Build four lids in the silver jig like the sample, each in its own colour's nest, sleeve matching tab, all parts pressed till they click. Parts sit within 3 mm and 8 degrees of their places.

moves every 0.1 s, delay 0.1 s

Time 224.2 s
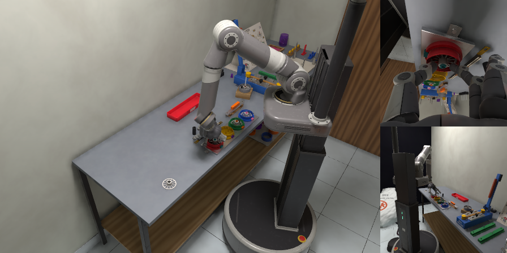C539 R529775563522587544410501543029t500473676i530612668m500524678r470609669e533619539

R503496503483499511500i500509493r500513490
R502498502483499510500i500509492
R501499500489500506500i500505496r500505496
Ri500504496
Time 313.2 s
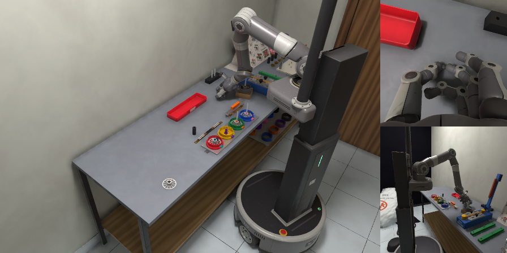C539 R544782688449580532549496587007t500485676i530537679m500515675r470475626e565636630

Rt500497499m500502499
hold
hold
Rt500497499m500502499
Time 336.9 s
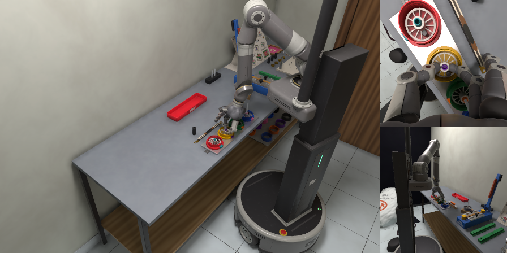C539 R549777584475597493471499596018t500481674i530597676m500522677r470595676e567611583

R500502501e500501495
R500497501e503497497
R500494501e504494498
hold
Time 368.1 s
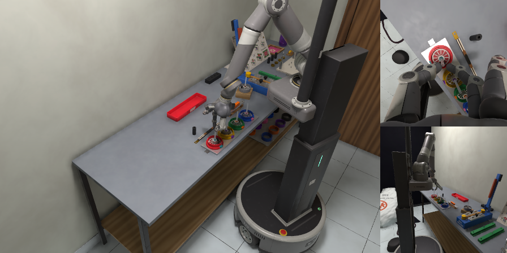C539 R531755563481598503472491596014t500481675i530613667m500518677r470620662e582597577

R500512501498500499500t500497501
R500513502i500506495m500501500
R500511501m500501500
R501507499i500505496
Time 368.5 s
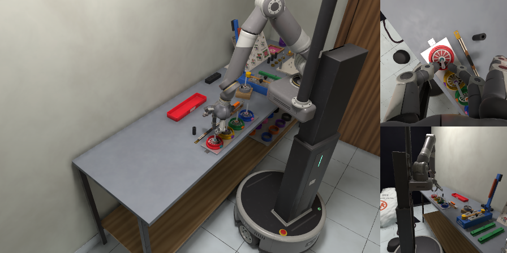C539 R530760564482598501472493596019t500477675i530616664m500520678r470624657e578601576

R500503499i500505496
Ri500505496
Ri500505495
Ri500504496
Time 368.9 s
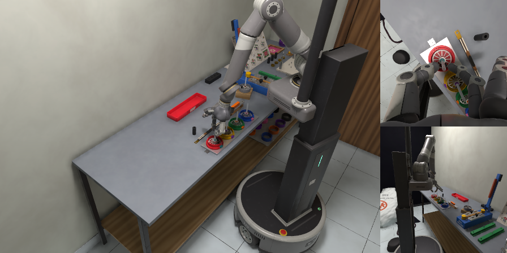C539 R530761564481598501472493596020t500477676i530621660m500521678r470624657e578601575

Ri500504496
Rt500504500i500504496m500496500
Rm500495500
Rt500504500
Rt500504500m500495500
R500500501t500504500m500495500
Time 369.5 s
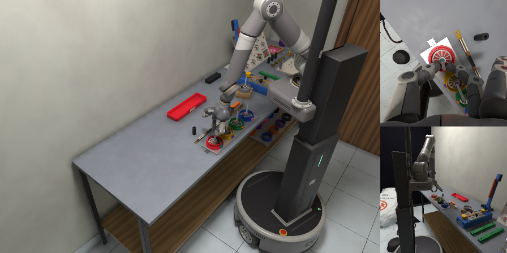C539 R531761564481598502472493596012t500481676i530620661m500516678r470624657e578601575

Rt500504500m500495500
Rt500504500m500495500
Rt500500501m500499500
Rt500503498i500504497m500494497r500498501
Rt500507497i500499500m500489495r500495505
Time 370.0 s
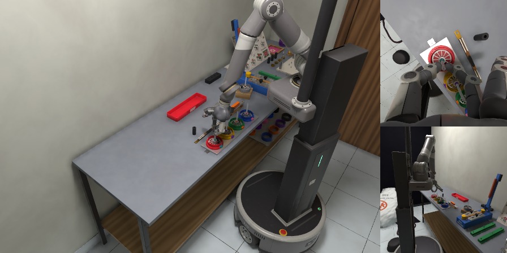C539 R530761564481598501472493596006t500484676i530620661m500513679r470624657e578601575

Rt500509496i500495504m500486493r500493506
R500498500i500492506m500487494r500492506
R500497500i500492506m500486494r500492506
R501498500t500509497i500492506r500492506
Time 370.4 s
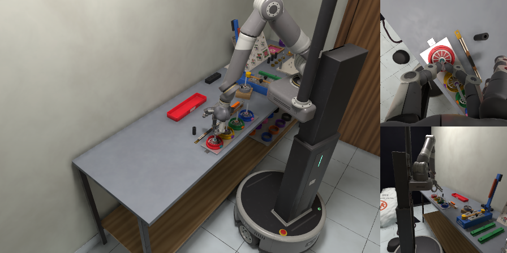C539 R530761564481598502472493596003t500485675i530615665m500511677r470616664e578601575

Ri500492505r500492505
R500499500i500492505m500487495r500492505
Ri500493504r500492505
Ri500493504r500492505
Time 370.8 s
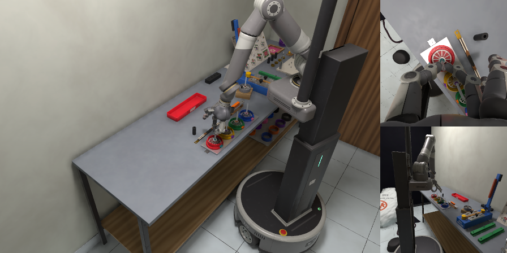C539 R531760564481598502472493596003t500485675i530606671m500511678r470607670e578601576

R500500500i500494503m500486494r500492505
hold
Ri500496502r500497501
Ri500496502
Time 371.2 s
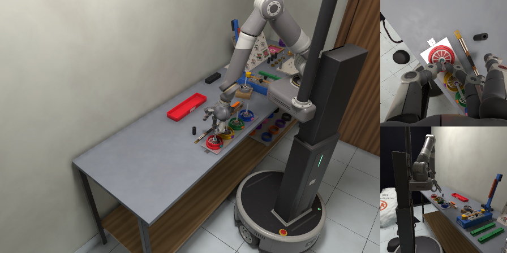C539 R531760564481598501472493596003t500485676i530598675m500511678r470598675e578601576

hold
Rt500506498m500489496r500499500
R500501500t500502499i500501499m500496499r500500501
R500503500t500499500i500502499m500501500
Rt500498500m500502500
Rt500497500m500503500r500499500
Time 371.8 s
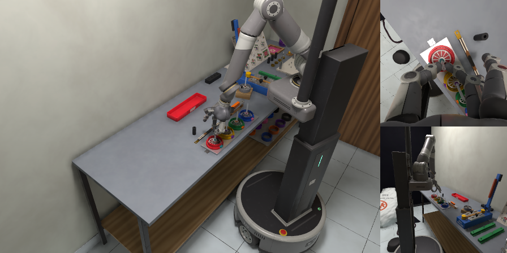C539 R530761564481598501472493596005t500484676i530597675m500513678r470598676e578601575

Rt500496500m500504500
Rt500488500i500513493m500512500r500511493
Rt500481500i500516490m500520500r500516490
R501498500t500477500i500520487m500523500r500516490
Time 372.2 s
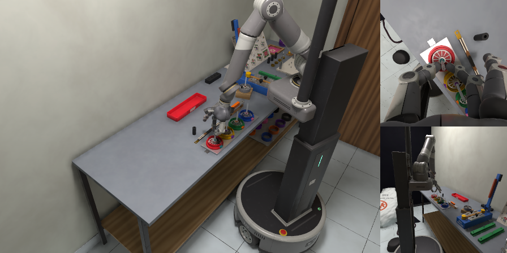C539 R530761564481598501472493596019t500477676i530604672m500520678r470602673e578601575

R501492500t500483500r500516489
R500487500i500511492r500513490
R500481501i500506495r500510492
R498476501
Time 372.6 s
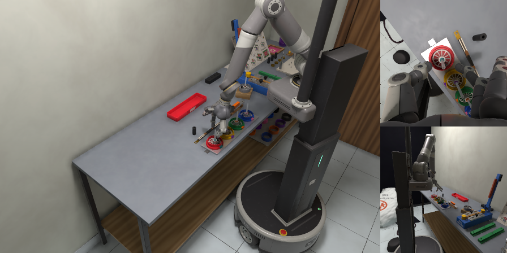C539 R531757564481598502472493596058t500458676i530621660m500540678r470621660e582598579

R490470501501500499500
R481466502501501497500
R474470503501502495500
R472476503501502495500
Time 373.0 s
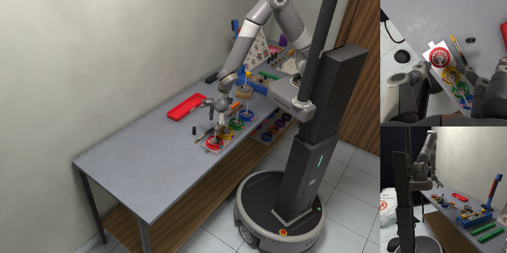C539 R525743564484599503473492596059t500458676i530624657m500540678r470624657e586594588

R476483502500501496500
R483489501500501497500
R491494502
hold
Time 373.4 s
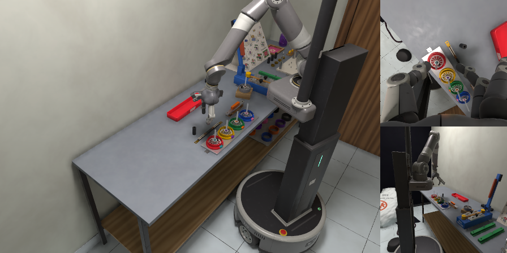C539 R516736565490599504475493597059t500458676i530624657m500540678r470624657e584596591

hold
hold
hold
hold
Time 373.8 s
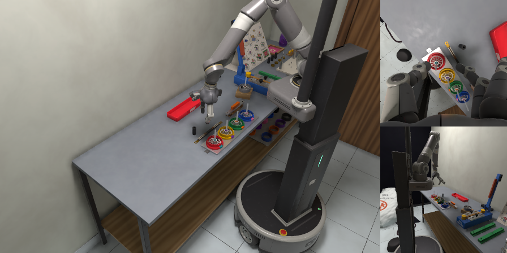C539 R515736565490599504475493597059t500458676i530624657m500540678r470624657e584596591

hold
hold
hold
hold
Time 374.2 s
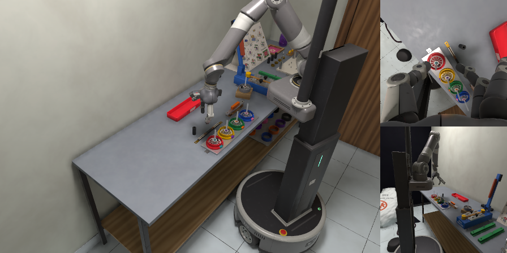C539 R515736565489599504475493597059t500458676i530624657m500540678r470624657e584596591

hold
hold
hold
hold
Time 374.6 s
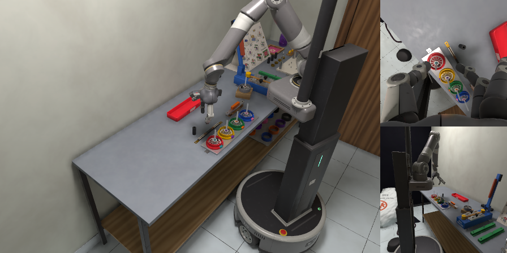C539 R515736565489599504475493597059t500458676i530624657m500540678r470624657e584596591

done
